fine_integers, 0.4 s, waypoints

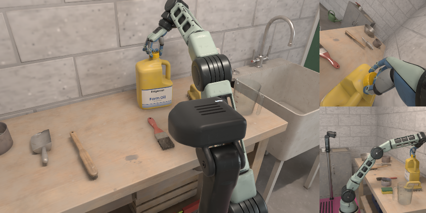R 903 -80 1148, 0 1 -100, 2 100 1, 16, tips 12 17 106, 21 63 106, 5 30 85, -14 63 102, -25 81 90. Camera -75 411 1560, 75 -39 -54, -46 -89 1
90308,-7973,114770,338,31372,120,1634,1152,1715,10618,2051,6255,10577,485,2963,8527,-1379,6296,10173,-2459,8081,8952

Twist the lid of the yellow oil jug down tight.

90258,-7605,113282,3677,31224,105,134,1614,5204,9425,1872,4749,10215,509,3134,8665,-1111,4728,9729,-2331,8092,8947
